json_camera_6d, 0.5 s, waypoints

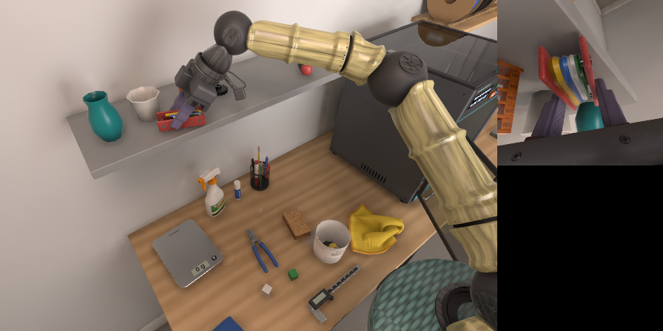R -165 -110 647, -62 63 48, 25 73 -63, 36. Camera 916, -1 -72 -70
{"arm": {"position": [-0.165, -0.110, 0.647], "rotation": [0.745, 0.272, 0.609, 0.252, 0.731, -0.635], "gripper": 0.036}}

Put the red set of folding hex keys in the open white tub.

{"arm": {"position": [-0.093, -0.133, 0.602], "rotation": [0.746, 0.289, 0.599, 0.231, 0.732, -0.641], "gripper": 0.025}}
